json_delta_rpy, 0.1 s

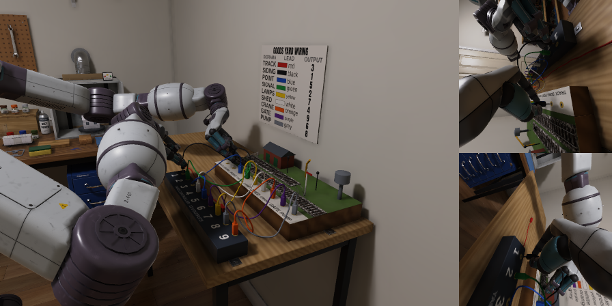R 678 83 88, 68 -6 -73, 16 98 7, 0, tips 22 45 153, 24 72 154, 9 55 79. L 845 38 100, 37 -62 -69, 82 57 -7, 0, tips 24 -43 153, 27 -69 155, 9 -56 79. Base. Camera 417 -832 445, 41 85 -33, 90 -43 1

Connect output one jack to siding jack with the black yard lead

{"right": {"position": {"x": 0.0, "y": -0.5, "z": -2.5}}, "left": {"position": {"x": 0.0, "y": -0.1, "z": -2.6}}}
